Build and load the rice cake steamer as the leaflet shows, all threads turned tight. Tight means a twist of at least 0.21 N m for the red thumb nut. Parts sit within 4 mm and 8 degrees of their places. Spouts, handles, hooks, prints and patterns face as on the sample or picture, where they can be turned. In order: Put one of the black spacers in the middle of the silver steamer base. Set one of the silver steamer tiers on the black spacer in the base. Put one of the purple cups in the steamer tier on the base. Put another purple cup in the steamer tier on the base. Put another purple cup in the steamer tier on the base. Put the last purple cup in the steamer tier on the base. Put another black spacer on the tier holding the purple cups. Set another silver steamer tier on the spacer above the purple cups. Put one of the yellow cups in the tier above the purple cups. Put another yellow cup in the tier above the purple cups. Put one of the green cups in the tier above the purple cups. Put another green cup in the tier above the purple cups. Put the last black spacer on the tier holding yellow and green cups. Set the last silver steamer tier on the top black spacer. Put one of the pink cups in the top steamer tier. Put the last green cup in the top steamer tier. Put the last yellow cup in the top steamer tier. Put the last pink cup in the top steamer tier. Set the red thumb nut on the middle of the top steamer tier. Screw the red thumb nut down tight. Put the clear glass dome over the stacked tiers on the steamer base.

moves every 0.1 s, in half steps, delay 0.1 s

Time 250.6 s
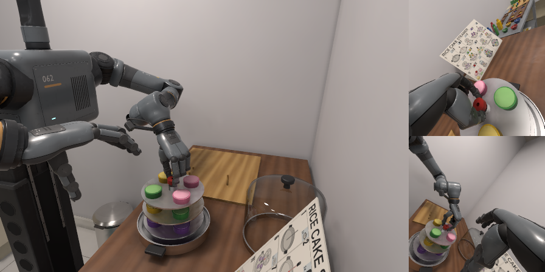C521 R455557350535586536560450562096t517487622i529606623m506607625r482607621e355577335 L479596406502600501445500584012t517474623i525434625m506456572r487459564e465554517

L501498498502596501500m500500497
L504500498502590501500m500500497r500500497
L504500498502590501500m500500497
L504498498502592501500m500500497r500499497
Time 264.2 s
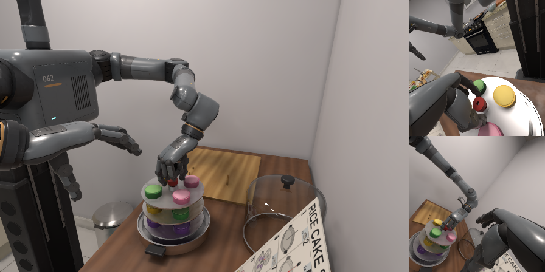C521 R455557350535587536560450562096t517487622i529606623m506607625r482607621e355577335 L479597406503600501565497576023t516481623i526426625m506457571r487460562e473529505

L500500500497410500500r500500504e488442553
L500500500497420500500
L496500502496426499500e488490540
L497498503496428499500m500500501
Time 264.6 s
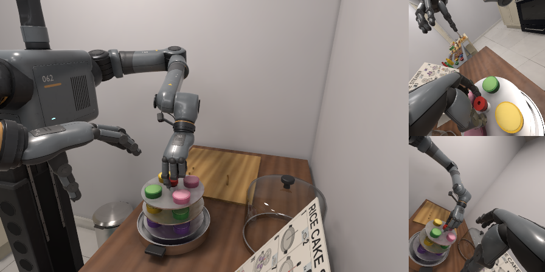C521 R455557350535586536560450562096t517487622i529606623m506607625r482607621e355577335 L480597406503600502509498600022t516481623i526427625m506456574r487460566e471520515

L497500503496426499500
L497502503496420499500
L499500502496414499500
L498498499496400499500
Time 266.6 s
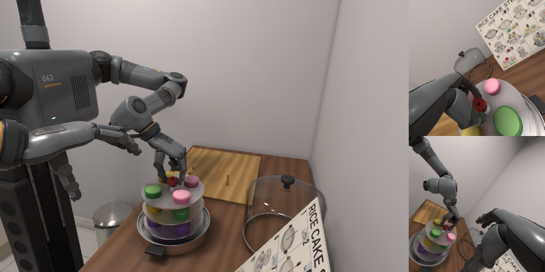C521 R455557350535587536560450562096t517487622i529606623m506607625r482607621e355577335 L478596407503600500401503515015t516476624i525432626m506457575r487460566e471544501

L500500500502536501500t501500500i500503499e501480533
L502500501502570501500t501495498i499509497m500500499
L503502500502602501500t501490497i499515496m500500497r500500497e491456580
L503500500502614501500t501484496i499518495
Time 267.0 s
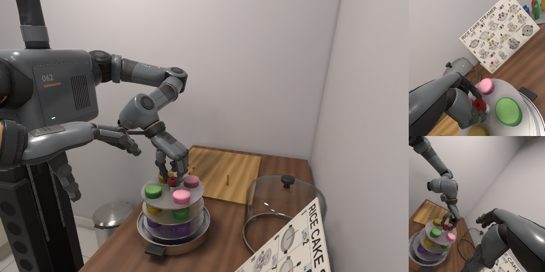C521 R455557350535586536560450562096t517487622i529606623m506607625r482607621e355577335 L479597406502600501415501552013t517475623i525434625m506456574r487460566e471540508

L500500500502614501500m500500497r500500497
L501500498502598501500m500500497r500500497
L501500498502580501500m500500497r500500497e504424495
L503500500502570501500m500500497r500500497
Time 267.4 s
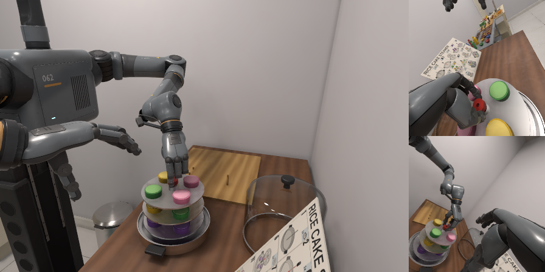C521 R455557350535586536560450562096t517487622i529606623m506607625r482607621e355577335 L479597406503600501477500597012t516474623i525435625m506456570r487459562e470529518

L504500498502566501500
L504500498502566501500m500500497r500499497
L504500498503568500500
L503500497503572500500i499515495m500500497
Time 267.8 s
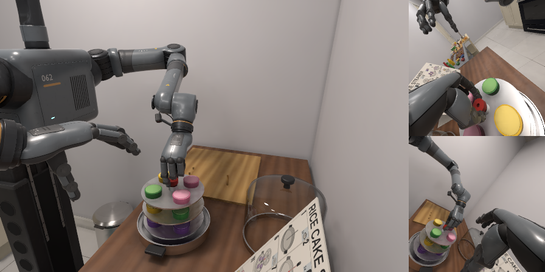C521 R455557350535586536560450562096t517487622i529606623m506607625r482607621e355577335 L479597406503600500527499596013t516475624i525435625m506456567r487459558e471518512

L503500497504588501500r500499499e515546444
L500500497504604501500
L498500496503614503500m500499499r500499499e508534403
L498500496504618501500
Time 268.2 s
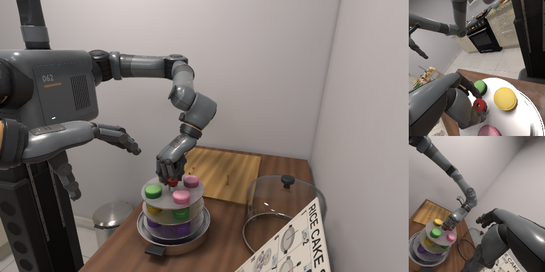C521 R455557350535587536560450563096t517487622i529606623m506607625r482607621e355577335 L478597406503600500588498547013t517475624i525435625m506456564r486458557e474528496

L497500497504620501500e493514384
L495500496504610501500
L495500496504568501500
L497500497503526500500
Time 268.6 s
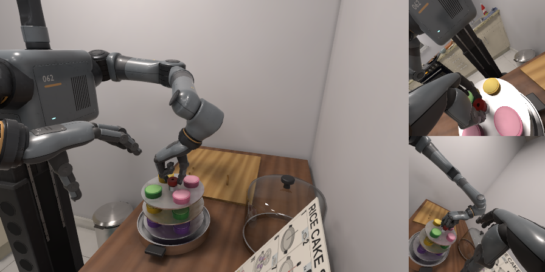C521 R455557350535587536560450563096t517487622i529606623m506607625r482607621e355577335 L478597406502600500597498476013t517475624i525435625m506455564r486457556e472531477

L497500497
hold
Lt501488497i499512496
L497500497500496500500t501496499i500504499
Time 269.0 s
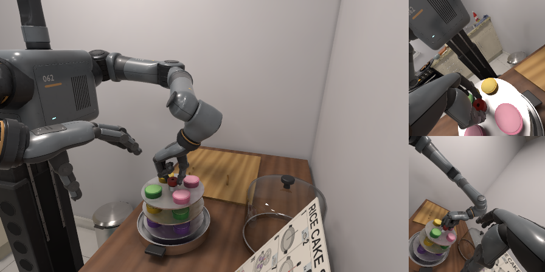C521 R455557350535587536560450563096t517487622i529606623m506607625r482607621e355577335 L478597406502600500596498474013t517475624i525435625m506455564r486457556e472531477

L497500497500490500500t500501500i500499500
L498500499500480500500t500501500i500499500
L500500497500464500500t500501500i500498500e505494528
L501500498498430499500t500502500i500498500
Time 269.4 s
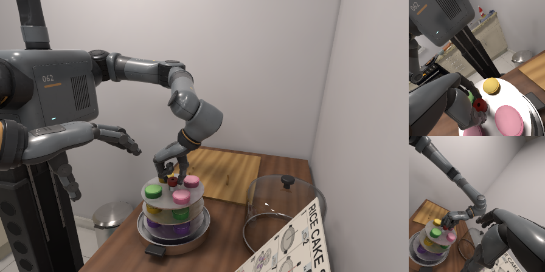C521 R455557350535586536560450562096t517487622i529606623m506607625r482607621e355577335 L478597405502600500599498490017t517477624i525433625m506455564r486457556e473530480

L504500501498400499500t500505500i500494500m500500502r500501502e510488591
L505500504497386500500i500494500m500501505r500501505
L503498505496384499500t500502500m500501507r500502506e498472608
L502498504494394500500i500499500m500501507r500502506
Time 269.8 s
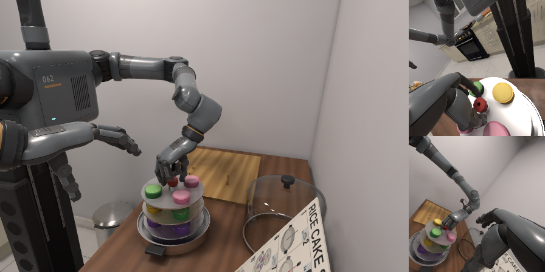C521 R455557350535586536560450562096t517487622i529606623m506607625r482607621e355577335 L479597405503600502583497556023t517481624i526427625m506456567r487458560e474528495

L500498500494404500500t500499500m500500505r500501505e488440562
L498498499497416500500m500500503
L500498500497430500500m500499502r500500502e487432521
L499500502497440500500e490456515
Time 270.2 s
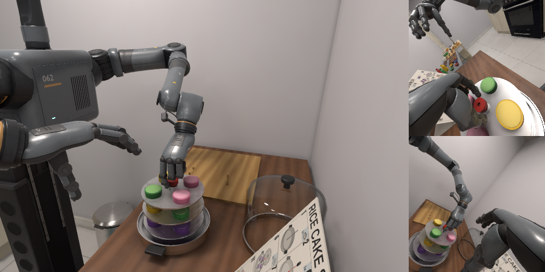C521 R455557350535586536560450562096t517487622i529606623m506607625r482607621e355577335 L479597406502600501522498598023t517481624i526427625m506456574r487460566e471513510

L497500503497444500500e493502529
L496502505497440500500e497560540
L499502504498426499500
L503498503497412497500
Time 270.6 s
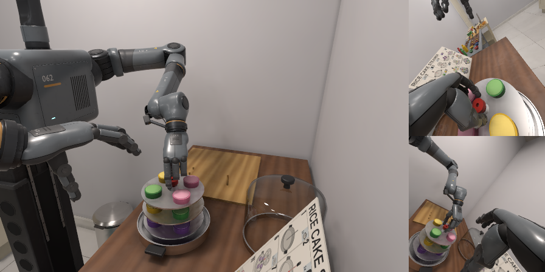C521 R455557350535587536560450562096t517487622i529606623m506607625r482607621e355577335 L479597407502600502474499597023t517481624i526427625m506456575r487460566e470521516

L500498500496400499500
L498500499496390499500
L498500499497384497500e514552430
L498498499497384497500
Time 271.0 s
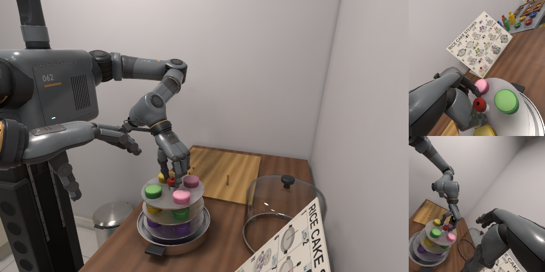C521 R455557350535587536560450563096t517487622i529606623m506607625r482607621e355577335 L479597407501600500418501558023t517481624i526427625m506456575r487460566e471532513

L498498499500416497500
L497500500501462498500
hold
hold
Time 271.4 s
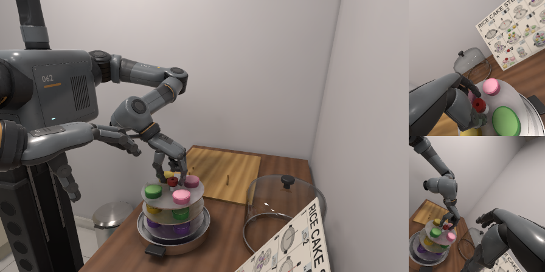C521 R455557350535586536560450562096t517487622i529606623m506607625r482607621e355577335 L478597407502600500401502512023t517481624i526427625m506456575r487460566e472540500

hold
hold
hold
L502500501t500496500i499505500
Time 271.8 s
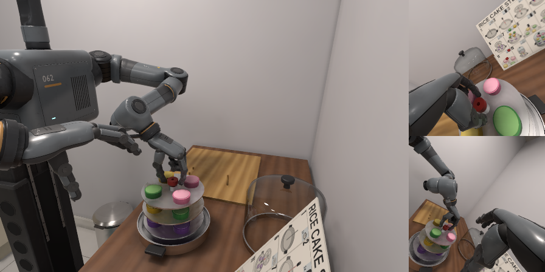C521 R455557350535587536560450562096t517487622i529606623m506607625r482607621e355577335 L478597407502600500401502512023t517481624i526427625m506456575r487460566e472540500

L502500504500502500500t500495500i499506500
L502500504500504500500t500495500i499506500
L502500501500508500500t500495500i499507500
L500500500502520501500t500495500i500501500e501484514
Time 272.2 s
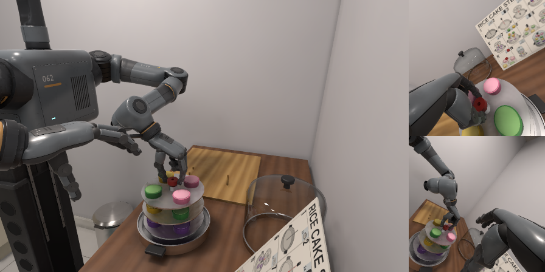C521 R455557350535587536560450562096t517487622i529606623m506607625r482607621e355577335 L479597407502600500401502514015t517476624i525432626m506456575r487460566e472539500

L500500500503536500500t500497499i499505498
L502500501503568500500t501492498i499511497m500500498r500499498
L503500500502600501500t501487496i499517495m500500497r500500497e488460580
L503500500502616501500t501485496i498517495m500500497r500500497
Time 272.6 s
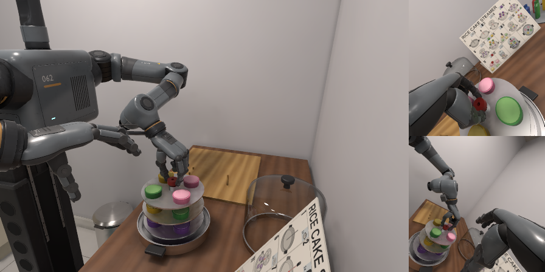C521 R455557350535586536560450562096t517487622i529606623m506607625r482607621e355577335 L479597407502600501421501561013t517474623i525434625m506456573r487460565e471533512

L502500501502614501500m500500497r500500497
Re500498500 L500498500502594501500m500500497r500500497e495438517
L500500500502574501500m500500497r500500497e501428487
L500500500502564501500t503486496i499517494m500500497r500500497
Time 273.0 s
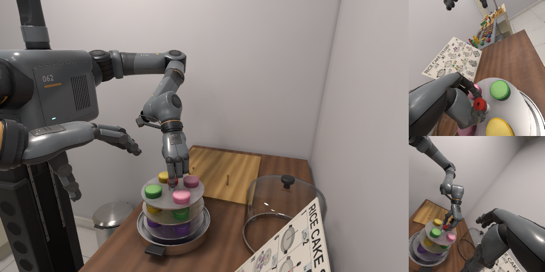C521 R455557350535587536560450562096t517487622i529606623m506607625r482607621e355577335 L479597406503600501481500598012t515473623i525434625m506456569r487460561e470520516

L502498501502560501500
L503498500502558501500m500500497r500499498
L503500500503558500500e508526485
L500498500503560500500m500500497r500499498e510572495
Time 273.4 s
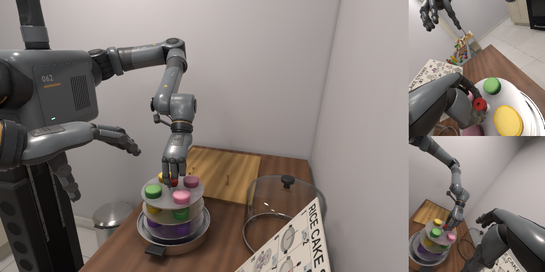C521 R455557350535586536560450562096t517487622i529606623m506607625r482607621e355577335 L479597406503600500520499598013t517474623i525434625m506456566r487459558e471512511

L500500503503566503500e510584485
L500500503504586501500
L499500502504604501500m500499499r500499499
L497500500506614502500e508530397
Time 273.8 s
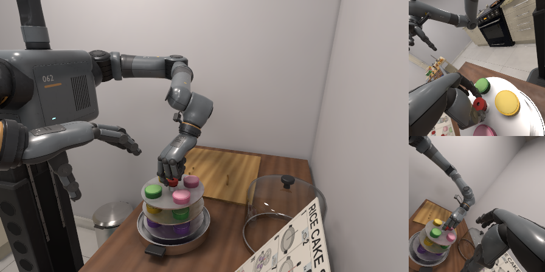C521 R455557350535587536560450562096t517487622i529606623m506607625r482607621e355577335 L479597406503600500577498563012t516473623i525434625m506455564r487458557e473530502

L496500502506618502500
L495500503504618501500e494498386
L496498505503606500500
L497498503503564500500
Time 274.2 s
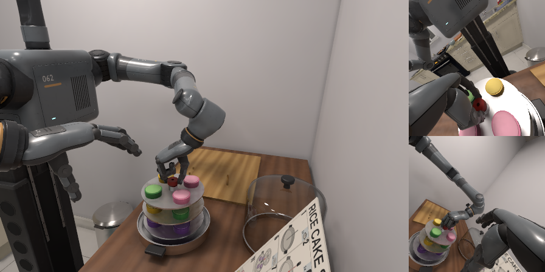C521 R455557350535587536560450562096t517487622i529606623m506607625r482607621e355577335 L478597406502600500599498483013t515474623i525435625m506455563r486457556e472531480

hold
Lt503489498i499511497
Lt502494499i499506498
Lt502494499i499505499
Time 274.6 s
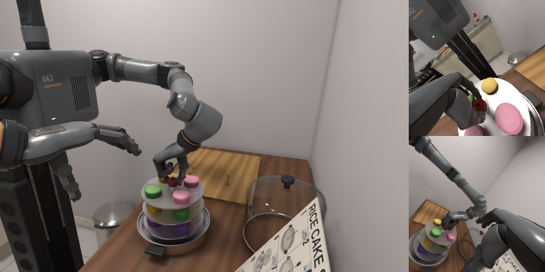C521 R455557350535587536560450562096t517487622i529606623m506607625r482607621e355577335 L478597406502600500596499474014t516475623i525435625m506455563r486457556e472532477

L500498500500496497500t501498500i500502500e502492501
L500498500500488497500t500500499i500499500e502492510
L502500501500476500500t500501500
L502500501499460502500t500502500i500499500
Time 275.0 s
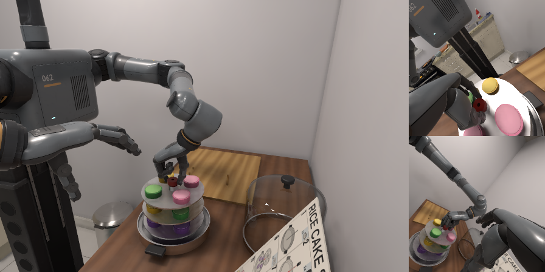C521 R455557350535586536560450562096t517487622i529606623m506607625r482607621e355577335 L478597406503600501598498483016t515477623i525433625m506455563r486457556e472531479

L503500500497428500500t500502500i500498500e510498565
L503500500496398499500t501504500i501495500m500501502r500501502
L503500503496386499500i500495499m500501506r500501505e504480607
L505498504496386499500t501502500m500502507r500500506
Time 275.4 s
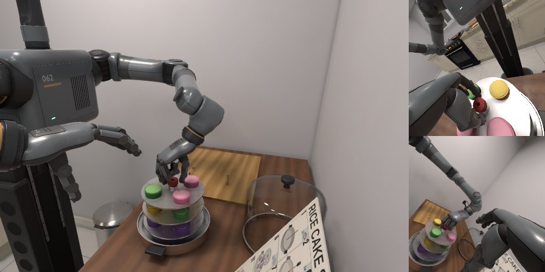C521 R455557350535586536560450562096t517487622i529606623m506607625r482607621e355577335 L479597406503600501587497549022t516480623i526429625m506456566r487458558e474529496

L503498503496394499500t501500500i500498500m500501507r500501505e491460586
L500500500496404499500i500500501m500500506r500501505e488442562
L500498500496416499500r500501504e487430539
L500498500494430500500
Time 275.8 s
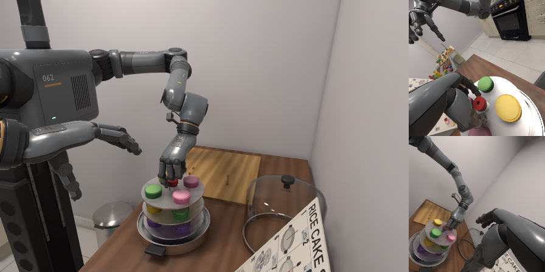C521 R455557350535586536560450562096t517487622i529606623m506607625r482607621e355577335 L480597406503600502532497595022t517480623i526427625m506457574r487459565e472517510

L499498502496438502500
L497500503497440500500r500500501e495518527
L495502503497434500500e496576541
L499502504497420500500
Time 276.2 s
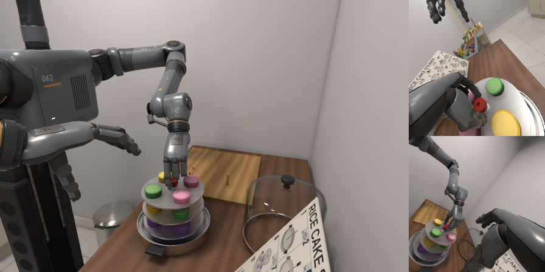C521 R455557350535586536560450562096t517487622i529606623m506607625r482607621e355577335 L479597407502600502492499600022t517480623i526427625m506456574r487459566e471515514

L502500504497410497500
L500498500497398497500
L498498499497388497500
L498498499497382497500e513550421
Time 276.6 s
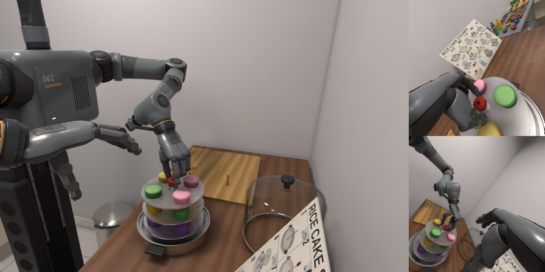C521 R455557350535587536560450563096t517487622i529606623m506607625r482607621e355577335 L479597407501600501428500570022t517480623i526427625m506456574r487459567e470532516

L498500499497390497500
L497500500498430499500
L499500502501472498500
hold
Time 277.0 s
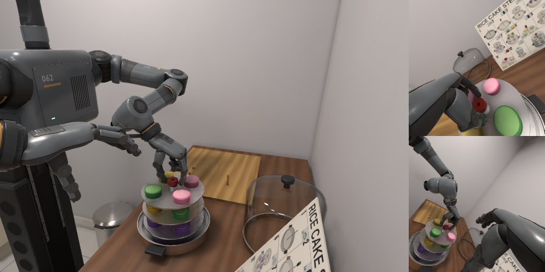C521 R455557350535586536560450562096t517487622i529606623m506607625r482607621e355577335 L479597407502600499401502513022t517480623i526427625m506456574r487459567e472541501

hold
hold
hold
hold
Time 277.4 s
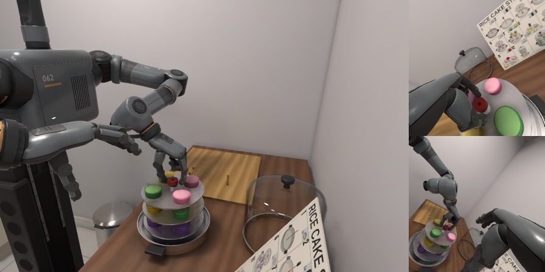C521 R455557350535587536560450562096t517487622i529606623m506607625r482607621e355577335 L479597407503600500401503512022t517480623i526427625m506456574r487459567e472542500

Lt500496501i499506500
L499500502500502500500
L499500502500504500500t500495500i499506500
L500500500502508501500t500494500i500502500
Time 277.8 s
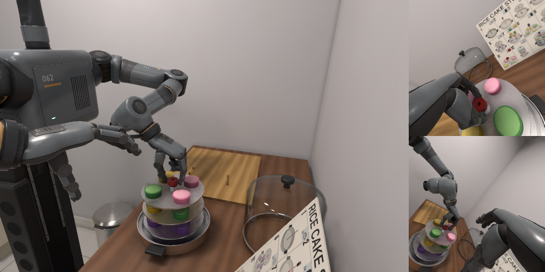C521 R455557350535587536560450562096t517487622i529606623m506607625r482607621e355577335 L479597407503600500401503513017t517477624i525432625m506456574r487459567e472542500

L500500500502520501500e501486517
L500500500500536500500t500498499i499506498
L503500500502570501500t501493498i499512497m500500498r500500498
L503500500502602501500t501489497i499515496m500500497r500500497e489456579
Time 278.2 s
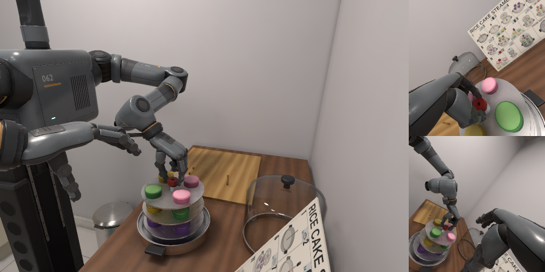C521 R455557350535586536560450562096t517487622i529606623m506607625r482607621e355577335 L479597407502600501410501543013t517475624i525434625m506456574r487459566e472538508

L502500501502614501500t501487497i499515496m500500497r500500497
L500500500502614501500t501485496i499516495m500500497r500500497
L500500500502596501500m500500497r500500497
L500500500502576501500i499517494m500500497r500500497e502426489
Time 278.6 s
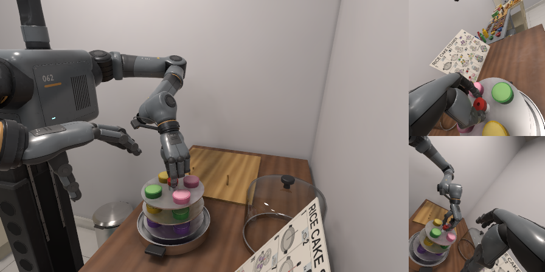C521 R455557350535586536560450562096t517487622i529606623m506607625r482607621e355577335 L479597407503600501462500592012t516473623i525434625m506456570r487459563e470529517

L500500500502568501500m500500497r500500497
L503500500502564501500
L503500500502562501500t504486497m500500497r500499497e505482473
L502498501503562500500e509534481
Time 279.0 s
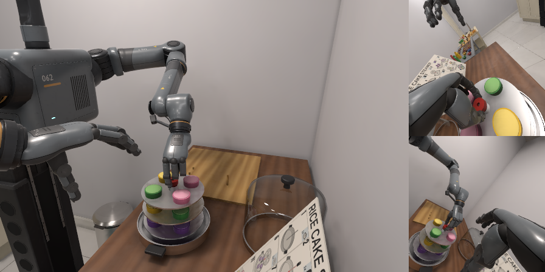C521 R455557350535586536560450562096t517487622i529606623m506607625r482607621e355577335 L479597406503600500511499599012t516474623i525435625m506456567r487459559e471515513

L500500500503562500500
L500500500504574501500t502485496m500499498r500499499
L499500502504596501500
L497500500504612501500
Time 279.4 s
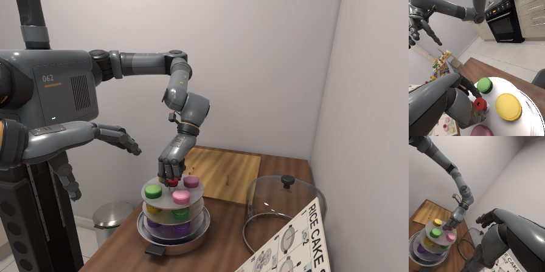C521 R455557350535587536560450563096t517487622i529606623m506607625r482607621e355577335 L479597406504600500560498580012t517474623i525434625m506455564r487458557e473523508

L497500500506616502500e505530395
L496500502506618502500
L496500502504618501500e489504392
L496500502504590501500
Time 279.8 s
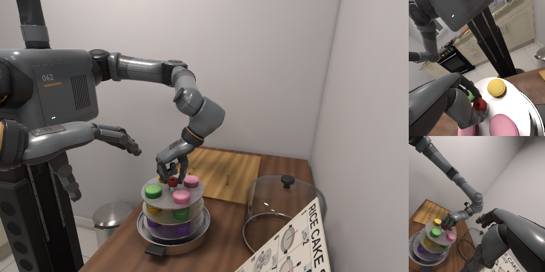C521 R455557350535587536560450562096t517487622i529606623m506607625r482607621e355577335 L478597406502600500600498493013t516474623i525435625m506455563r486458557e473531482

L497498503503544500500
Lt503487497i499514496
Lt503488497i499511497
Lt503489498i499510498
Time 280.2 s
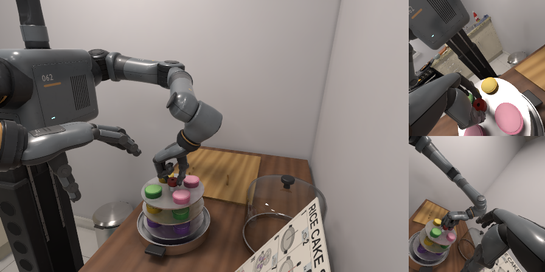C521 R455557350535587536560450562096t517487622i529606623m506607625r482607621e355577335 L478597406502600500597498474013t516475623i525435625m506455563r486458557e472531477

L500500500t502494499i500505499
L500500500501494498500t500499500i500500499
L500500500500484500500t500501500i500499500
L500500500498472499500t500501500i500499500
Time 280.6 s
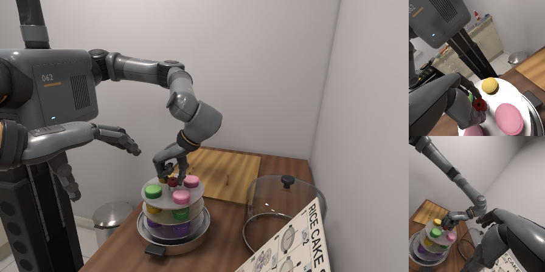C521 R455557350535586536560450562096t517487622i529606623m506607625r482607621e355577335 L478597406502600501597498477015t516476624i525434625m506455563r486458557e472531477

L502500501498448499500t500502500i500498500e509496548
L504500501497414500500t500503500i500498500
L504498501496390499500t501505500i501495500m500501504r500501504e508488603
L503498503496384499500t501503500i500495500m500500506r500501505
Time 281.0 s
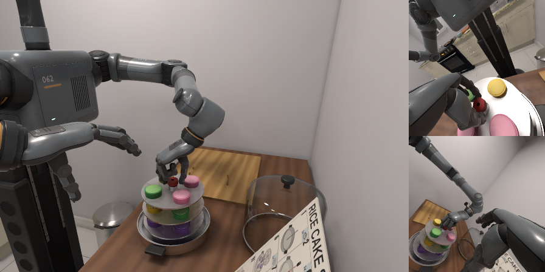C521 R455557350535586536560450562096t517487622i529606623m506607625r482607621e355578335 L479597405503600501593496537020t516479624i526430625m506456564r487458558e474530493

L502498504494388500500t501501500m500500506r500501505e495464600
L502498501494400500500i500499500m500500506r500501505
L503498500496408499500m500501505r500501505e488434550
L500500500497422500500
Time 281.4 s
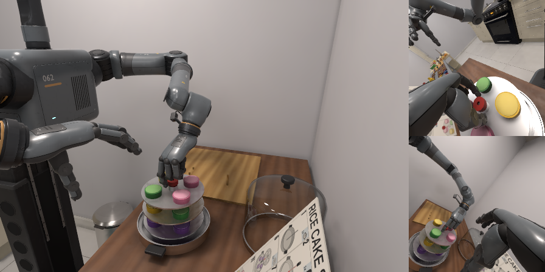C521 R455557350535587536560450562096t517487622i529606623m506607625r482607621e355577335 L480597406503600502540497592023t517481624i526427625m506456573r487460565e472520509

L499498502494434500500m500500502
L497500503496442499500e491482522
L496500502497442500500e495538536
L497502503499430502500e497580540
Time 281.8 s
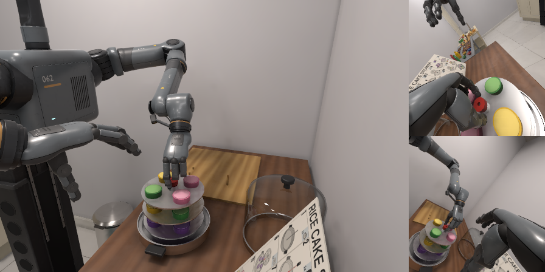C521 R455557350535586536560450562096t517487622i529606623m506607625r482607621e355577335 L479597407503600501500499600023t517481624i526427625m506456575r487460566e471513512

L502500504497416500500
L502498501497406497500
L500498500497396497500
L498498499497386497500e512554441
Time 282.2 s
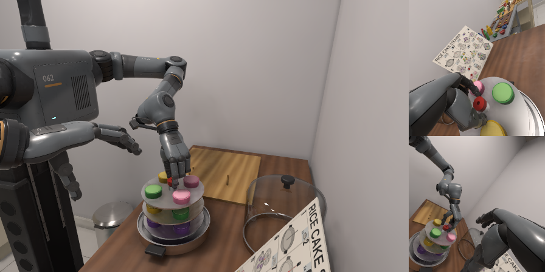C521 R455557350535587536560450563096t517487622i529606623m506607625r482607621e355577335 L479597407502600501439500580023t517481624i526427625m506456575r487460566e470530517

L497500500497382497500
L497500500497400497500e509538417
L497500500500446497500
L500500500503482500500
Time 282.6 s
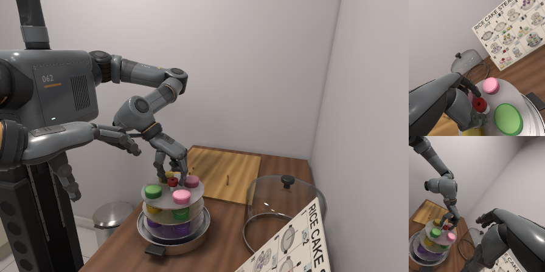C521 R455557350535586536560450562096t517487622i529606623m506607625r482607621e355577335 L478597407503600499401503514023t517481624i526427625m506456575r487460566e472541501

L500500503503496500500
hold
hold
hold
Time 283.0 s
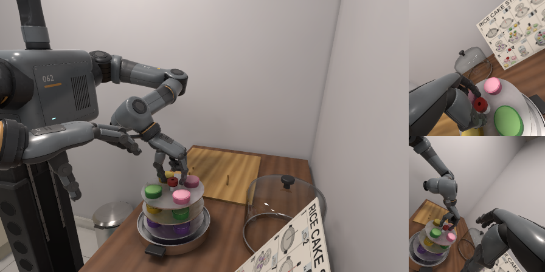C521 R455557350535587536560450563096t517487622i529606623m506607625r482607621e355577335 L479597408503600500401503512023t517481624i526427625m506456575r487460566e472541500

L498500499t500498500i500502500
L498500499500502500500t500495500i499505500
L500500500500504500500t500495500i499505500
L499500502500508500500t500495500i499505500
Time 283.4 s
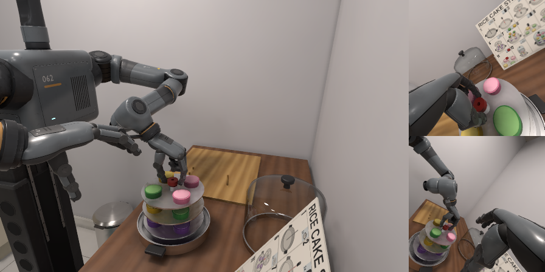C521 R455557350535587536560450562096t517487622i529606623m506607625r482607621e355577335 L478597407503600501401503513017t517477624i526431625m506456575r487460566e472541500

L500500500500520500500t500495500i499506500
L502500501502536501500t500495500i500501500
L502500501502570501500t500497499i499504499e494472561
L501500498502602501500t501492498i499510497m500500498r500500498
